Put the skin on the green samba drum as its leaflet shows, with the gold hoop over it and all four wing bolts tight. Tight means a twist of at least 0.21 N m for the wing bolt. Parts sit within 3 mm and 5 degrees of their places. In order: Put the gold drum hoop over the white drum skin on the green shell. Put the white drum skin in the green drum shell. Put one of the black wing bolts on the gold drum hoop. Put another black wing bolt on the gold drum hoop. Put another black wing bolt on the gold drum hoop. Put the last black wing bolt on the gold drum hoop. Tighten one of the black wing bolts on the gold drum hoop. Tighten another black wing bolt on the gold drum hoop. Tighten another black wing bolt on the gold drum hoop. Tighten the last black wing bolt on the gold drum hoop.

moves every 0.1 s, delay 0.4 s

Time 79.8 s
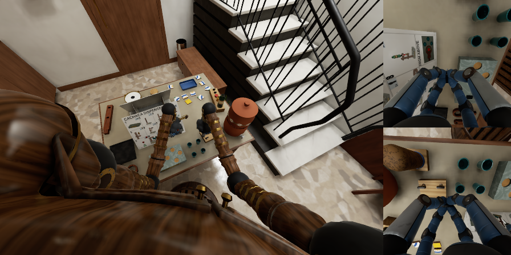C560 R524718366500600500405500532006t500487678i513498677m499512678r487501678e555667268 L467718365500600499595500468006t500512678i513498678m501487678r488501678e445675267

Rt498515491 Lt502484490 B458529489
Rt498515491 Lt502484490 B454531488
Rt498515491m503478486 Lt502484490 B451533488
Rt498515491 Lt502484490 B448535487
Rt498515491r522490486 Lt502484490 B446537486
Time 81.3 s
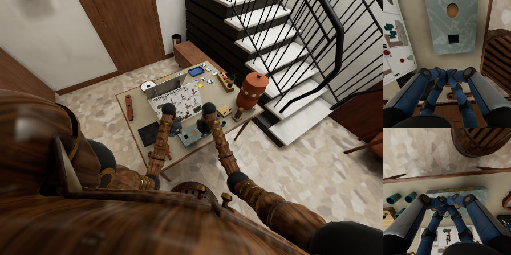C560 R525717367500600500405500532006t500487678i513499677m499512678r487501678e556667269 L467718366500600500595500468006t500512678i513498678m501487678r488501678e446675268

Rt498515490i485512490r522489485 Lt502484490 B451533488
Rt497515490 Lt502484490 B454531488
Rt497515490m504478485 Lt502484490 B458528489
Rt497515491 Lt502484490 B463525490
Rt497515491r522488485 Lt502484490 B467522492
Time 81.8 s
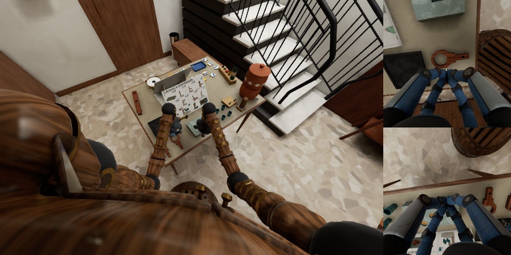C560 R525717367500600500405500532006t500487678i513499677m499512678r487501678e556667270 L467718367500600500595500468006t500512678i513498678m501487678r488501678e447675269

Rt497515491 Lt502484490 B472519493
Rt497515491 Lt502484490 B476516494
Rt497515491 Lt502484490 B481512495
Rt497515491 Lt502484490 B487509496
Rt497515490 Lt502484490 B493505498
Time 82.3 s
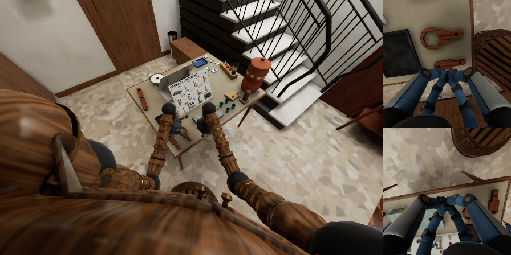C560 R525717367500600500405500532006t500487678i513499677m499512678r487501678e557667270 L468718367500600500595500468006t500512678i513498678m501487678r488501678e447675269

Rt497515490 Lt502484490
Rt497515490r522488485 Lt502484490 B500503499
Rt497515491 Lt502484490 B501509498
Rt497515491 Lt502484489 B502515497
Rt497515491 Lt503484489 B503520496
